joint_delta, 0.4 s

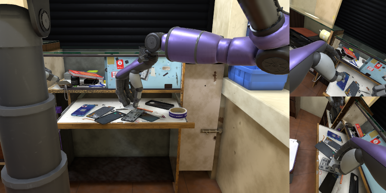R joints 24 46 -50 118 46 -58 -2, 563 -210 74, 1 -4 -100, 56 83 -2, 32, tips 26 51 218, 37 107 219, 7 112 220, -22 105 213, -48 108 191. L joints -33 -2 -11 137 -6 -36 65, 538 168 219, 57 -64 -51, -77 -64 -5, 86, tips 26 -26 218, 37 -138 219, 7 -138 219, -22 -139 213, -48 -143 191. Torso joints 545. Camera -452 -272 434, 95 -1 -31, -1 -100 0

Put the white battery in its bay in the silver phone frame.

R530516471447627540327486t502516496i500493498m500494498 L500501500500500499500501t500500500i500500500m500500500r500500500l500501500
